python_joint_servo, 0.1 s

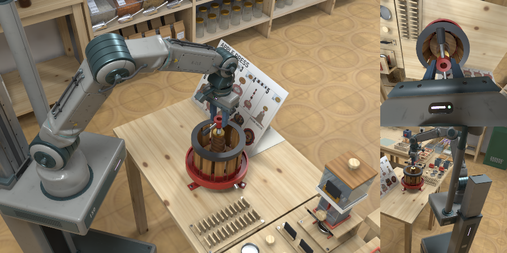R joints -1 30 43 97 -23 62 -12, 491 270 1061, 0 0 -100, -89 46 0, 36. Torso joints 550. Base. Camera 647 -653 1936, -19 69 -70, 97 26 0
arm.servo_j([-0.009, 0.517, 0.752, 1.695, -0.395, 1.085, -0.207])
arm.gripper.move(0.036)
torso.move(0.550)
base.move(0.000, 0.000, 0.000)

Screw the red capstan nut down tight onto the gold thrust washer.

arm.servo_j([-0.005, 0.520, 0.750, 1.700, -0.397, 1.077, -0.210])
arm.gripper.move(0.025)
